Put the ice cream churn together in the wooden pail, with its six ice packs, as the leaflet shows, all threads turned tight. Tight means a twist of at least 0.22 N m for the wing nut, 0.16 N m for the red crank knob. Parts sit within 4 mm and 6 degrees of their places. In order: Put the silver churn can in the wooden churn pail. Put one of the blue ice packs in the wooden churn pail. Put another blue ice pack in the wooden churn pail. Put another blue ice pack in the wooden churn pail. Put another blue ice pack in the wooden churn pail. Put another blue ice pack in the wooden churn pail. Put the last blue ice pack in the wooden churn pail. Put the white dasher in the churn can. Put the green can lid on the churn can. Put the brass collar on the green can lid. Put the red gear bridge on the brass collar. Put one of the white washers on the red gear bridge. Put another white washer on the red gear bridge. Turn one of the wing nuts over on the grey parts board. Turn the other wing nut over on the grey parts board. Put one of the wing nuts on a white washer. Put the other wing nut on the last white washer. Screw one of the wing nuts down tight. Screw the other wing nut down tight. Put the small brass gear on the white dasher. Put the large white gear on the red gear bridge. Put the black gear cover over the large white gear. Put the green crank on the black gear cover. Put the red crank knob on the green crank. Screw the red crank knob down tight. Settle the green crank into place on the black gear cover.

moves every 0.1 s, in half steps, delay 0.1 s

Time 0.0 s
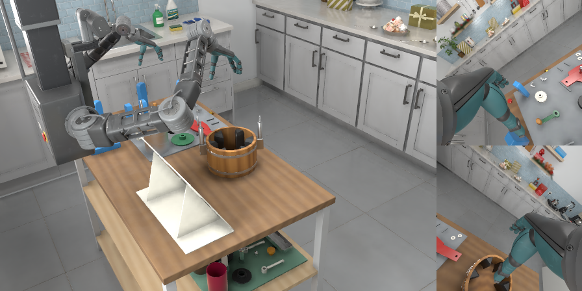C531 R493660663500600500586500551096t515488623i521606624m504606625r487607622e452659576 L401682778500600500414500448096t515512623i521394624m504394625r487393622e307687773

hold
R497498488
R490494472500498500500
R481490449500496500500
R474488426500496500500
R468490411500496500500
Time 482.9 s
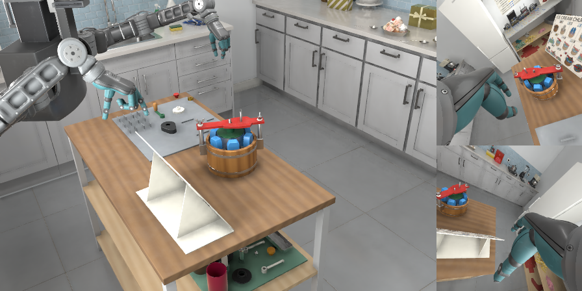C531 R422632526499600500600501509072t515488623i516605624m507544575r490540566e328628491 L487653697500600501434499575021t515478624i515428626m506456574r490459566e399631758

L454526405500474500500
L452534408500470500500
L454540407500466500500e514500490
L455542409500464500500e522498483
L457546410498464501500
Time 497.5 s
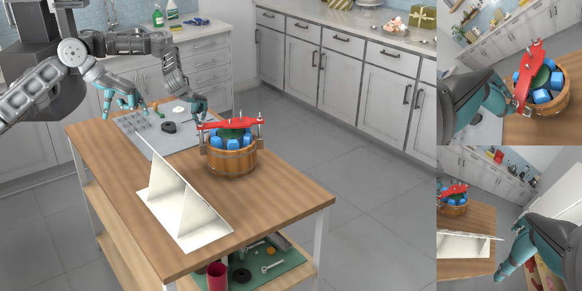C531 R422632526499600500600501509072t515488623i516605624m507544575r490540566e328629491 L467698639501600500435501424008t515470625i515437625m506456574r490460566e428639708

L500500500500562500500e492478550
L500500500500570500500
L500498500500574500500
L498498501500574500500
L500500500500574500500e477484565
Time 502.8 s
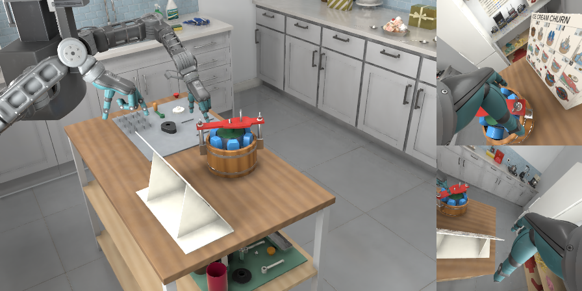C531 R422632526499600500600501509072t515488623i516605624m507544575r490540566e327628491 L467692639500600500440500580071t516512623i515395624m506456574r490459566e416628740

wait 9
L497500518500492500500t500486501i500508501
L495500539500484500500t500483499i500512501
L491502563500474500500t499484496i499512501e465492546
Re504506499 L489504578498466501500t500488489i500507499
L488504587498464501500t500489485i500509490
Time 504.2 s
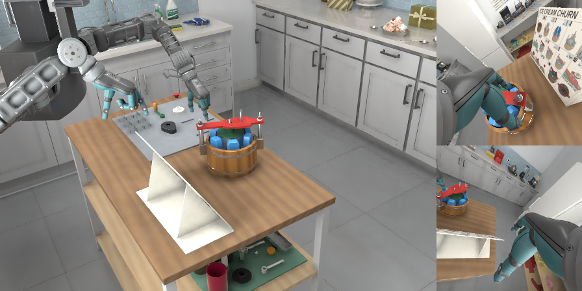C531 R422632526499600500600501509072t515488623i516605624m507544575r490540566e328629491 L466693650501600500429500570047t515494621i515408626m506456574r490459566e409627749

L488504587501462502500t501489487i500510485
L489508582501462502500t500494492i501510483
L490506580500462500500t500497497i501508490
L489508578500462500500t500498499i501504496
L489508576499464502500t500499500i500499500
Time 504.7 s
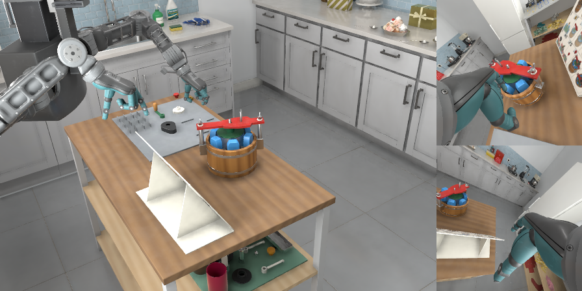C531 R422632526499600501600501509072t515488623i516605624m507544575r490540566e328628491 L463694673500600499409501541027t516482606i516424608m506456574r490459566e394629762

L490508574499464502500t500495499i500502499m500500499r500500499
L491508569500462500500t500499500i500501500m500501500r500501500
L490508567500462500500t500498500i500505499m500500499r500500499
L492508565500464500500t501495499i501508498m500500497r500500497
L492508565500464500500t500501500i500500501m500499500r500500501
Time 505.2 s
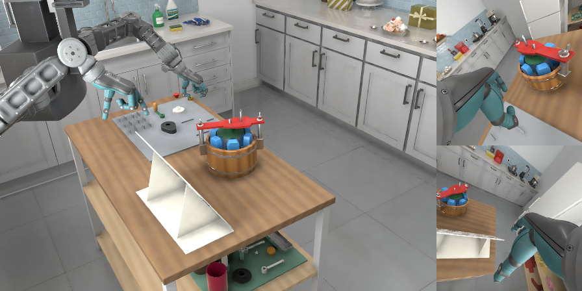C531 R422632526499600501600501509072t515488623i516605624m507544575r490540566e328628491 L460696690500600497400501510023t516479606i516426607m506457574r490460565e384632768

L491510563500462500500i499497501m500500501
L493510560500462500500t500504501
L492510559500462500500i500498500
L492510559500462500500
L492510557500462500500
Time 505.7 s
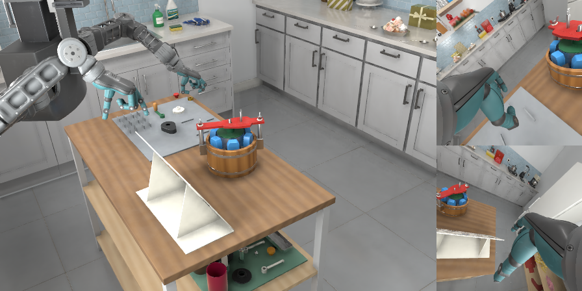C531 R422632526499600501600501509072t515488623i516605624m507544575r490540566e328628491 L457699709502600497404501471024t516480606i516425608m506457574r490460566e374633773

L493510556500464500500
L493510556498464501500
L492510557498462501500
L493512554500462500500
L493512554500462500500
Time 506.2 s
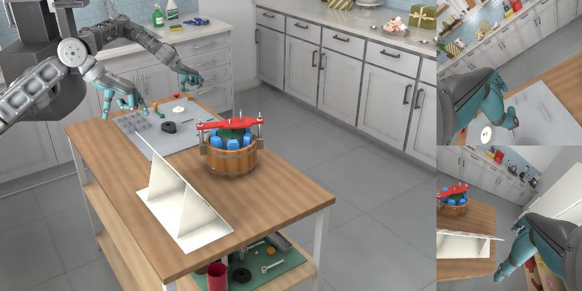C531 R422632526499600501600501509072t515488623i516605624m507544575r490540566e328628491 L455702725503600496421500439025t517480606i516425608m506457574r490460566e369634774

L493512554500462500500
L493512554500462500500
L492512552500464500500
L492512552502464499500
L493514554502462499500
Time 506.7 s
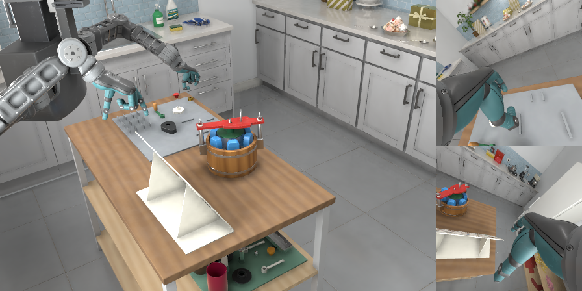C531 R422632526499600500600501509072t515488623i516605624m507544575r490540566e328628491 L453705739505600497447500415025t517480606i516425608m506457574r490460566e367634775

L493514554499462498500
L493514554499462498500
L493516554500462500500
L493516554500462500500
L493516556500464500500
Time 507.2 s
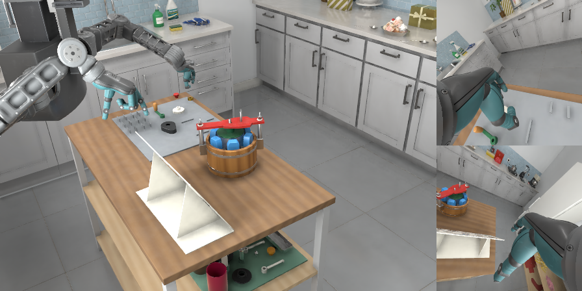C531 R422632526499600500600501509072t515488623i516605624m507544575r490540566e328628491 L451709753507600499477500403025t517480606i516425608m506457574r490460566e367635775

L492518559500464500500
L492520559502462499500
L492520559501462498500
Re501500502 L492522559501462498500e512496497
L491524561500462500500
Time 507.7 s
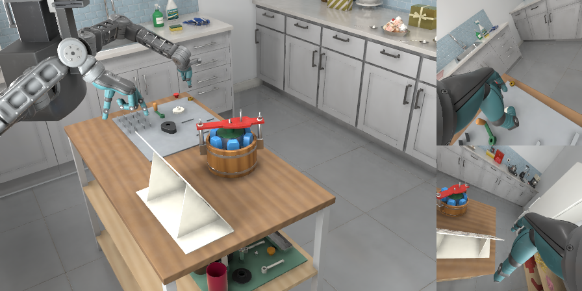C531 R422632526499600500600501509072t515488623i516605624m507544575r490540566e328628491 L449714771508600502516500401025t517480606i516425608m506457574r490460566e369635774

L493524562500464500500
L492530565500464500500
L492532565502462499500
L492534565502462499500
L492538567501462498500
